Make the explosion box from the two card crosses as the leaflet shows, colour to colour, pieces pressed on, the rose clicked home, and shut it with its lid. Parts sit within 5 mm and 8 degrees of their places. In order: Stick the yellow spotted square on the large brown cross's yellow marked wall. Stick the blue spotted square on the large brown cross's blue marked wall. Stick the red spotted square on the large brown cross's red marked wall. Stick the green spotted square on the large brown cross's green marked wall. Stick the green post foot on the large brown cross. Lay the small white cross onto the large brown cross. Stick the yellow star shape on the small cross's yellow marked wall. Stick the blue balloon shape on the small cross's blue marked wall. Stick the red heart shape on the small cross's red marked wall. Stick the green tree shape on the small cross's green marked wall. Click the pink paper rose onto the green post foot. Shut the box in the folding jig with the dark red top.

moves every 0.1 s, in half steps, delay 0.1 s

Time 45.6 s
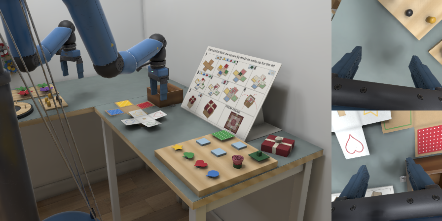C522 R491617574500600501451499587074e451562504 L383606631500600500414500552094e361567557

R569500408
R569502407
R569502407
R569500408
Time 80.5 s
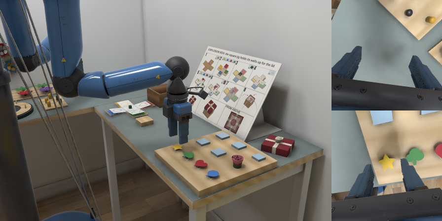C522 R506620482500600500548500412054e427567476 L383606631500600500414500552094e361567557

R499538498
R497526499
R498514501
hold
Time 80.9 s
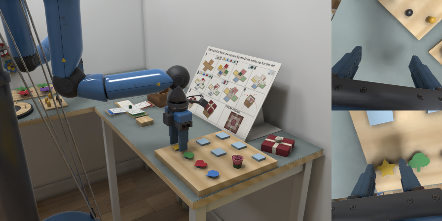C522 R506627482500600500548500412047e426567476 L383606631500600500414500552094e361567557

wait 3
R500500500500500500497
R500500500500500500496
hold
hold
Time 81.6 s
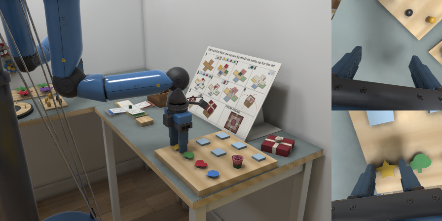C522 R506628482500600500548500412047e426567476 L383606631500600500414500552094e361567557

hold
R500500500500500500497
hold
R499498498500500500497
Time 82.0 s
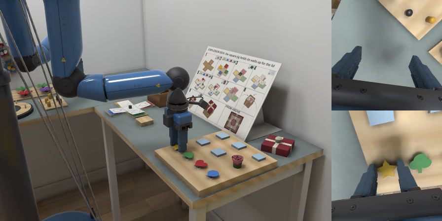C522 R506628482500600500548500412040e426567476 L383606631500600500414500552094e361567557

hold
hold
R500500500
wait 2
R501474502
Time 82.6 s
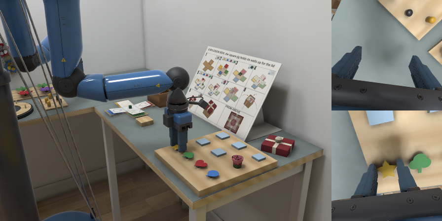C522 R506628482500600500548500412039e426567476 L383606631500600500414500552094e361567557

R497452508500496500500
R480448538500484500500
R464458572500470500500
R457474592500462500500
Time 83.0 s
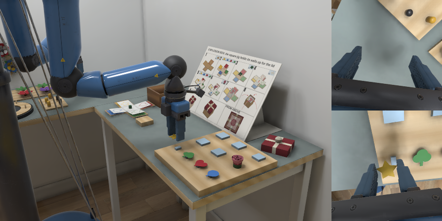C522 R505620485500600500552500415039e425567476 L383606631500600500414500552094e361567557

R451492601500462500500
R450500603501462502500
R451502601501462502500
R452502602503462501500
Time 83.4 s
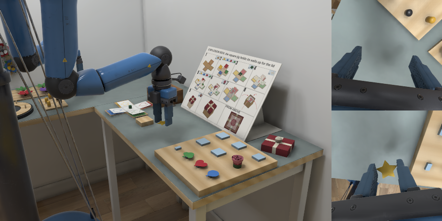C522 R493617510500600499577499436039e423566471 L383606631500600500414500552094e361567557

R450500603503462501500
R450500603501462502500
R450500603501462502500
R451500605503462501500
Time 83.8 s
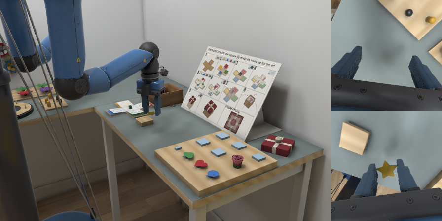C522 R482617532500600499592499461039e430567471 L383606631500600500414500552094e361567557

R451500605503462501500
R451500605503462501500
R450500603501462502500
R450500603501464502500
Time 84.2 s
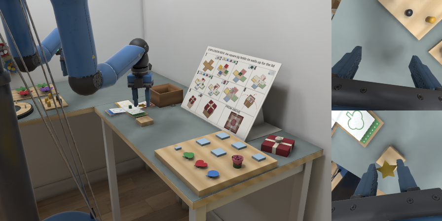C522 R473617552501600500599499486039e437567481 L383606631500600500414500552094e361567557

R449500606503462501500
R449500606503462501500
R450498603500462500500
R450498603500462500500
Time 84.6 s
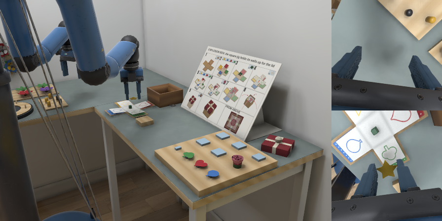C522 R460617577500600499598500518039e441565498 L383606631500600500414500552094e361567557

R450500603503462501500
R455506595503464501500
R462514584503470501500
R475524553503482501500
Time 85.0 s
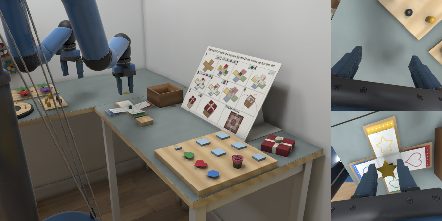C522 R451618596500600499591500542039e440558518 L383606631500600500414500552094e361567557

R491530521500492500500
R499520503
R500506500503500501500
hold
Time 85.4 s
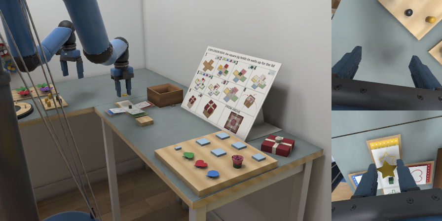C522 R448623603500600499587500549039e440554525 L383606632500600500414500552094e361567557

hold
hold
hold
R501498502
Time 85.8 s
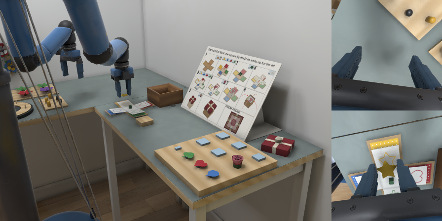C522 R448623603500600500587500549039e440554525 L383606631500600500414500552094e361567557

hold
hold
R500500500
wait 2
R500516500
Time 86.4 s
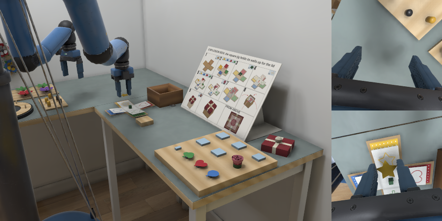C522 R448623604500600500587500549039e440554525 L383606631500600500414500552094e361567557

R500532500
R500540500
R500538500
R499530498
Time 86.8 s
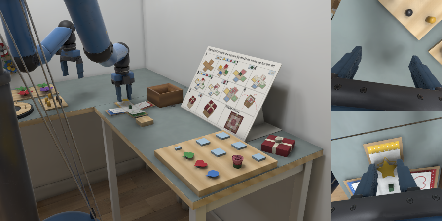C522 R448630604500600500587500549039e440553526 L383606631500600500414500552094e361567557

R499518498
hold
R500500500
hold
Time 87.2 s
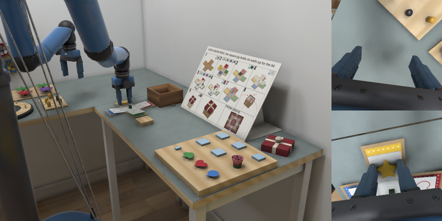C522 R448634604500600500587500549039e440552527 L383606631500600500414500552094e361567557

hold
R500500500500500500506
hold
hold
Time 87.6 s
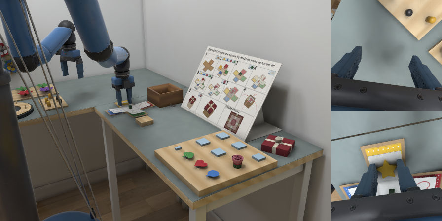C522 R448634604500600500587500549039e440552527 L383606631500600500414500552094e361567557

hold
hold
hold
R500498500
R500490500
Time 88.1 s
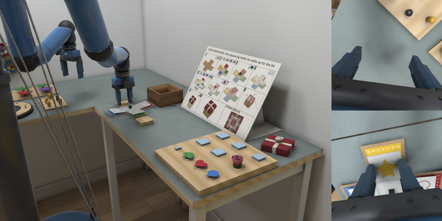C522 R448634604500600500587500549045e440552527 L383606631500600500414500552094e361567557

R500482500
R500484500
hold
hold
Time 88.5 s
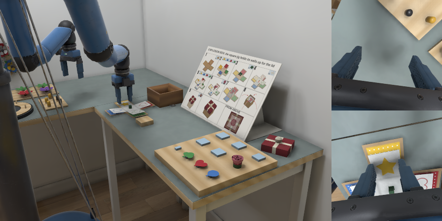C522 R448631604500600500587500549045e440553527 L383606631500600500414500552094e361567557

R499500498500500500463
hold
hold
hold
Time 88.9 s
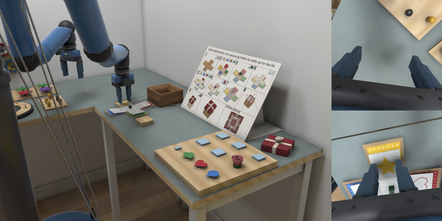C522 R448631604500600500587500549028e440553526 L383606631500600500414500552094e361567557

hold
hold
hold
R500508500
R500518500
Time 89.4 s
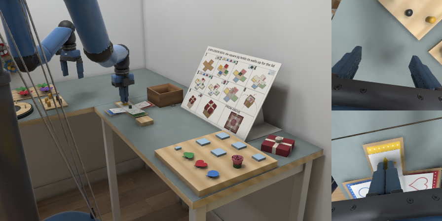C522 R448631604500600500587500549006e440553526 L383606631500600500414500552094e361567557

R500520500
R501514502
R501502502
R500496500
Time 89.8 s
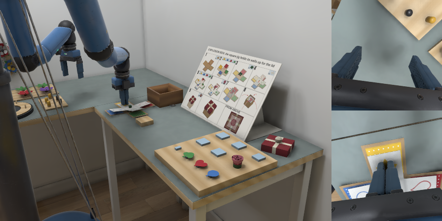C522 R448634604500600500587500549006e440552528 L383606631500600500414500552094e361567557

R500484500
R500474500
R500480500
hold
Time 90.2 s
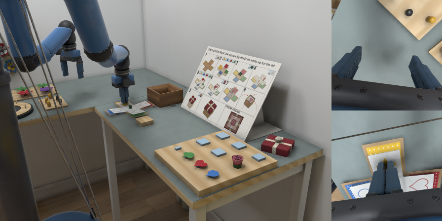C522 R448631604500600500587500549006e440553526 L383606632500600500414500552094e361567557

hold
hold
R500472500500500500540
R503446492500502500540
